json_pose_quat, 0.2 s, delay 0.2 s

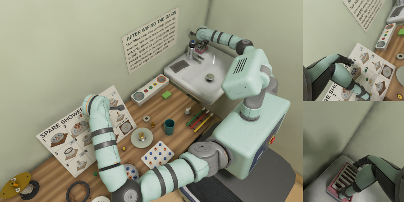R 651 -538 107, 16 -2 -99, -3 -100 1, 77, tips 12 -6 104, 17 84 106, 4 83 106. L 520 381 314, 0 0 -100, -94 34 0, 81, tips 13 10 103, 18 -89 104, 3 -90 105. Base. Camera 50 517 968, 46 -39 -80, -69 -73 -4
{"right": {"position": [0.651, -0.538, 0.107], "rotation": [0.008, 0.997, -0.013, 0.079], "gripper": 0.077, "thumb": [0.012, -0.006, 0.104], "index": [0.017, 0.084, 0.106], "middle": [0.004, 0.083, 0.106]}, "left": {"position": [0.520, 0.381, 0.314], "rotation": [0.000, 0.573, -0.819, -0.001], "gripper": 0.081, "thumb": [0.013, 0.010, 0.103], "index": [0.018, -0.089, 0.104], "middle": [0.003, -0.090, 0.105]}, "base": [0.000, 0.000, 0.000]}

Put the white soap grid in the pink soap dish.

{"right": {"position": [0.650, -0.538, 0.107], "gripper": 0.080, "thumb": [0.012, -0.008, 0.104], "index": [0.018, 0.086, 0.105], "middle": [0.004, 0.085, 0.106]}, "left": {"position": [0.519, 0.381, 0.314]}}
